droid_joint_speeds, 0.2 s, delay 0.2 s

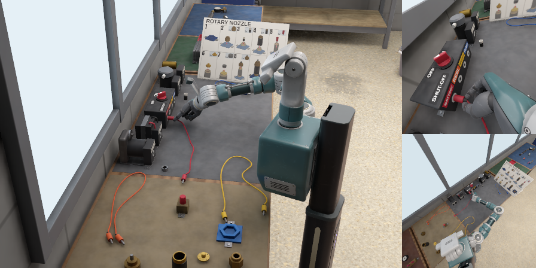R joints 86 67 -97 100 46 -54 144, 647 -328 39, 61 44 -66, 31 -90 -32, 1, tips 15 33 124, 16 55 126, 6 43 74, -10 40 66, -22 39 59. Torso joints 614. Base. Camera -312 1356 1128, 38 -77 -52, -89 -45 0

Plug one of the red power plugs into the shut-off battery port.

[0.42, -0.10, -0.38, -0.05, 0.16, 0.01, 0.04, 1.00, 0.001, 0.033, -0.018, 0.006, -0.033, -0.019, -0.003, 0.000, -0.006, 0.000, 0.000, -0.006, 0.002, 0.000, -0.007, -0.047, -0.001, 0.000, -0.01]
